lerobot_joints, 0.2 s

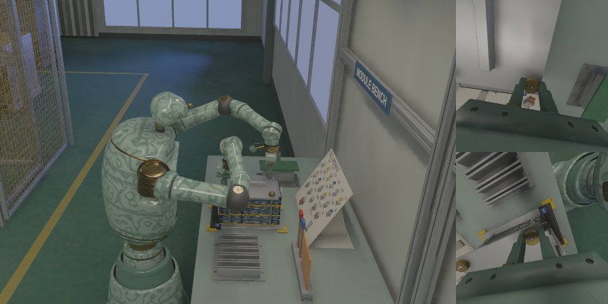R joints 93 17 -75 116 -141 134 153, 387 -28 184, 0 -1 -100, -97 26 0, 27. L joints 121 22 -114 80 -96 93 -163, 575 125 184, 0 0 -100, 12 99 0, 27. Torso joints 255. Base. Camera 288 -1688 1155, 5 90 -43, 100 -4 2
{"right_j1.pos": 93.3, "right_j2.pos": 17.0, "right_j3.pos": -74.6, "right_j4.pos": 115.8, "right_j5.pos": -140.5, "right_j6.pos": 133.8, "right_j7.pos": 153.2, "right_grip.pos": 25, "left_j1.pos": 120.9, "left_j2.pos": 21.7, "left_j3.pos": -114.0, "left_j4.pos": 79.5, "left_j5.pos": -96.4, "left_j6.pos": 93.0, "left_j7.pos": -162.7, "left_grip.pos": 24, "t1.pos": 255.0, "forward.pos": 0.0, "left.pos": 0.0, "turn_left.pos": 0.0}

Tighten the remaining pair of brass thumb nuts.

{"right_j1.pos": 95.7, "right_j2.pos": 17.5, "right_j3.pos": -76.8, "right_j4.pos": 115.9, "right_j5.pos": -136.3, "right_j6.pos": 129.3, "right_j7.pos": 138.0, "right_grip.pos": 38, "left_j1.pos": 120.7, "left_j2.pos": 21.7, "left_j3.pos": -113.4, "left_j4.pos": 79.5, "left_j5.pos": -97.0, "left_j6.pos": 93.6, "left_j7.pos": -144.6, "left_grip.pos": 38, "t1.pos": 255.1, "forward.pos": 0.0, "left.pos": -0.2, "turn_left.pos": 0.0}
